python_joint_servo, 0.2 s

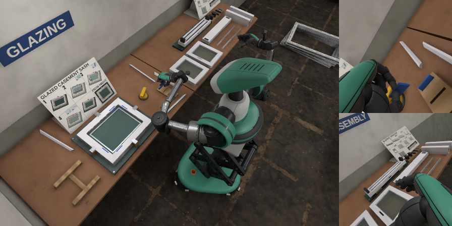R joints -16 29 98 135 81 -91 60, 253 -527 303, 78 35 -52, 41 -91 0, 96, tips 15 -12 123, 21 106 124, 4 106 125, -13 107 122, -28 104 102. L joints 81 17 -79 102 22 -93 60, 555 -33 106, 26 24 -93, -95 22 -21, 0, tips 17 -37 106, 19 -52 108, 6 -44 65, -10 -41 58, -22 -41 53. Torso joints 202. Base. Camera -5 783 1263, 27 -47 -84, -82 -57 5
right.servo_j([-0.275, 0.499, 1.717, 2.362, 1.418, -1.591, 1.053])
right.gripper.move(0.096)
right.move_thumb(0.015, -0.012, 0.123)
right.move_index(0.021, 0.106, 0.124)
right.move_middle(0.004, 0.106, 0.125)
right.move_ring(-0.013, 0.107, 0.122)
right.move_little(-0.028, 0.104, 0.102)
left.servo_j([1.421, 0.290, -1.381, 1.779, 0.377, -1.617, 1.046])
left.gripper.move(0.000)
left.move_thumb(0.017, -0.037, 0.106)
left.move_index(0.019, -0.052, 0.108)
left.move_middle(0.006, -0.044, 0.065)
left.move_ring(-0.010, -0.041, 0.058)
left.move_little(-0.022, -0.041, 0.053)
torso.move(0.202)
base.move(0.000, 0.000, 0.000)

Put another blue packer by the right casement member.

right.servo_j([-0.275, 0.500, 1.718, 2.363, 1.417, -1.591, 1.055])
left.servo_j([1.379, 0.465, -1.345, 1.919, 0.348, -1.424, 1.031])
left.move_thumb(0.018, -0.041, 0.104)
left.move_index(0.020, -0.048, 0.106)
left.move_middle(0.007, -0.045, 0.065)
left.move_ring(-0.010, -0.043, 0.057)
left.move_little(-0.021, -0.040, 0.053)
